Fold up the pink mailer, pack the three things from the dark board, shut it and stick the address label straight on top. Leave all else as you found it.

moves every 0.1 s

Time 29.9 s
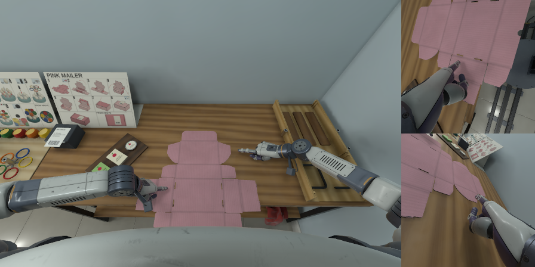C554 R567684342482598508412481544000t526583587i527643597m506540564r490538558l479538554e620599264 L445669286468587462445450433000t527417587i527354594m505460564r491462559l479462554e370589267 E500554

R494512527508495516500 L517499474502494498500
R493511525507495514500 L515500476502495498500
R495507516505497508500 L509500485
L503500495500499499500
L501500499
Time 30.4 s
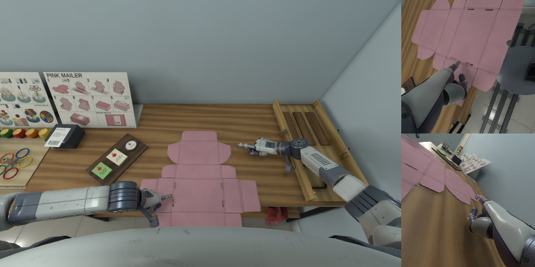C554 R565688351466593515415463537000t526583587i527643597m506540564r490538558l479538554e608610269 L450669278473588462448453428000t527417587i527354594m505460564r491462559l479462554e371592264 E500554

R500500499500500500500
hold
L502501501501499500500t496515517i498518517m500502517r499503516l501504512
L515503504506496497500t489562537i494547530m500474553r498481552l500498538
L530505506511493494500t489588533i495534524m499442557r495440561l495465553
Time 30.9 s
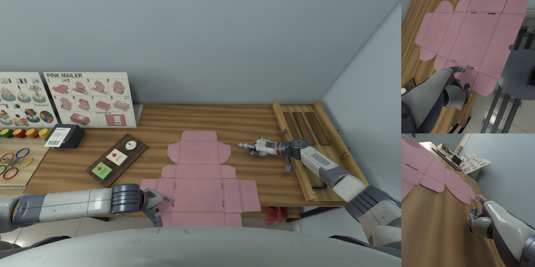C554 R565688351466593515415463537000t526583587i527643597m506540564r490538558l479538554e608610269 L455670279477591466450459424018t520452618i523386619m505451605r489458599l483464583e372594264 E500554

R500500500 L537506507514491493500t494566518i497519511r497438540l488434534e519527500
L538506508514490493500t497540499i499507504r499459509l494443510e522529499
L538507508514490493500t499515497i500504502m500483500r501483498l500469494e524531495
R499500501500501500500 L538507508515490493500t499508498r501490499l502490495e526532492
L537507507515491493500l502494497
